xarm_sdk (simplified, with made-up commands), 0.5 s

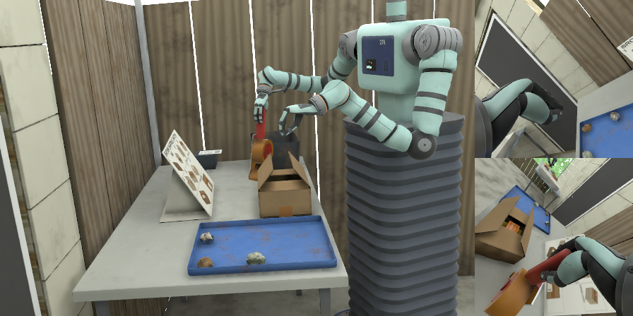R 344 -429 289, 9 3 -100, 72 69 8, 16, tips 14 23 105, 19 52 105, 4 52 105. L 482 126 351, 52 -9 -85, -85 -4 -52, 0, tips 10 -35 102, 18 -40 105, 4 -42 105. Base. Camera 1049 1463 660, -29 -92 -25, -95 32 -8
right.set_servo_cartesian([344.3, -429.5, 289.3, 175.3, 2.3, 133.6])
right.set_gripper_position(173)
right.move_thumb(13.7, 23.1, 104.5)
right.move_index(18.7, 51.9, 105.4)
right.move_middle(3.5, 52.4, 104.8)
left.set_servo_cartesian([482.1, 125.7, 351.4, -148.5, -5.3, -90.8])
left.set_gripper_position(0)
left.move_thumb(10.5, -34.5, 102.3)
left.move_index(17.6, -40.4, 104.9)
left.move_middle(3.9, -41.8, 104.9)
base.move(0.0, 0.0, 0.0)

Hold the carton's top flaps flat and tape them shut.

right.set_servo_cartesian([344.1, -429.4, 290.4, 175.3, 2.4, 133.6])
right.set_gripper_position(21)
right.move_thumb(15.7, 48.1, 94.5)
right.move_index(17.0, 35.7, 99.2)
right.move_middle(4.5, 46.4, 102.8)
left.set_servo_cartesian([481.6, 125.7, 351.6, -148.5, -5.3, -90.9])
left.move_thumb(10.4, -34.9, 101.9)
left.move_index(18.3, -38.7, 105.1)
left.move_middle(3.1, -40.2, 104.5)
base.move(0.0, -0.1, 0.0)
